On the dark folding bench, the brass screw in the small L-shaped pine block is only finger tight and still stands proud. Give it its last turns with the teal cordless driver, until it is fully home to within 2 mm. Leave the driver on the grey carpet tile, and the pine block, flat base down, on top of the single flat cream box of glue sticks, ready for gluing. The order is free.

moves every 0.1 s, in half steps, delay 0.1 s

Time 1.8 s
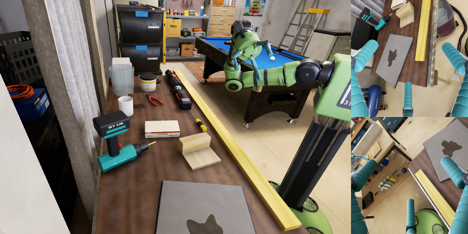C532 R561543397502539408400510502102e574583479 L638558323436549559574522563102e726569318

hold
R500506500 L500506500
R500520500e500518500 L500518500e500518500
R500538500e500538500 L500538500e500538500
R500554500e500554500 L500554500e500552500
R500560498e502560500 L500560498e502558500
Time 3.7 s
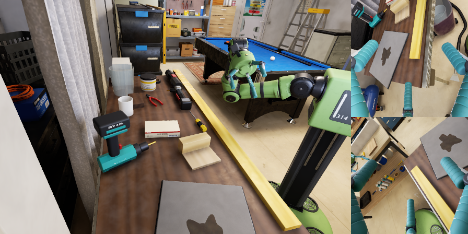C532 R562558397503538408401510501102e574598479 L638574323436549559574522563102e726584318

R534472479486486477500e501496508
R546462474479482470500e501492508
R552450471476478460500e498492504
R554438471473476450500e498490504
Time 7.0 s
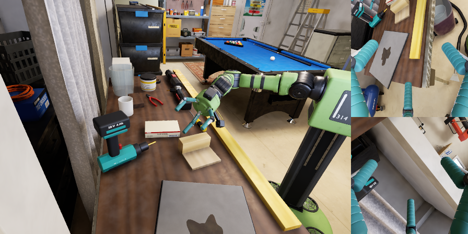C532 R509584376441529425575483436102e571583482 L638574323436549559574522563102e726585318

R517526549522512480494
R522532560528514475500
R522534566529514471500
R523536570531514469500
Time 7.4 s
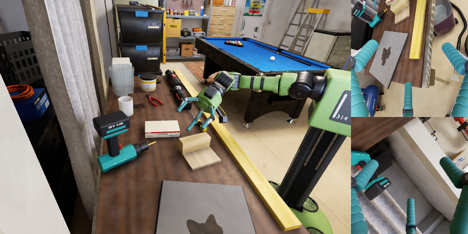C532 R512588384441545433568483429096e572586483 L638574323436549559574522563102e726585318

R525536570531516469494
R525536570533516469500
R525536570533516469500
R525536572533516469500
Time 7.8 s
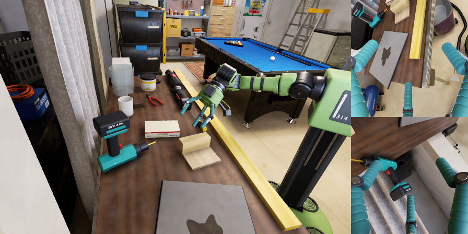C532 R516595396446566448559485420090e573586484 L638574323436549559574522563102e726585318

R525536572533516469493
R525534572533516471500
R523534570531514471500
R522540564528514473500
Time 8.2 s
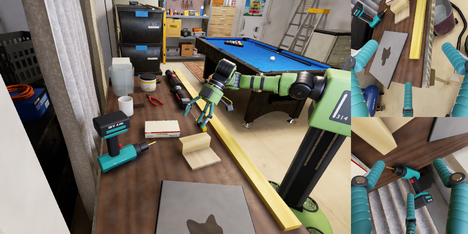C532 R521601409456584468549492413083e573585484 L638574323436549559574522563102e726585318

R519544554524512476500
R513544537519510484500
R508538521511506491500e502498504
R503524510
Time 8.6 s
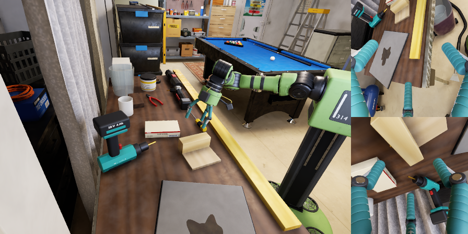C532 R524608419467593483542499409083e573585484 L638574323436549559574522563102e726585318

R500510504502500498500
hold
R500500500
hold
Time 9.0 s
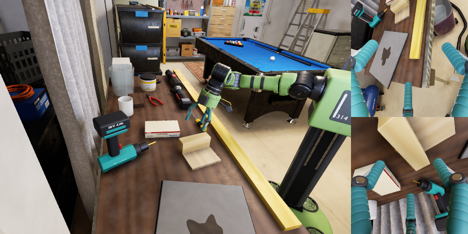C532 R525611420469594486541500409083e573585485 L638574323436549559574522563102e726584318

R500502500
R498512498
R496526496
R491552495
R488572495
